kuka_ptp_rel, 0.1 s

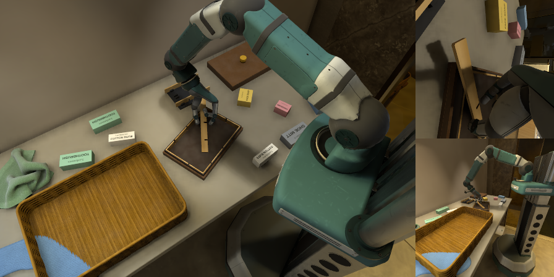R joints 7 63 82 77 121, 476 -32 856, -24 55 -80, -79 -59 -16, 19, tips 15 23 124, 15 70 125, 6 44 74. Torso joints 714. Base. Camera 125 486 1704, 30 -46 -84, -84 -55 0

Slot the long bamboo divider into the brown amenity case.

PTP_REL {A1 -0.07, A2 0.22, A3 -0.23, A4 0.01, A5 0.05}
GRIP(18.8)
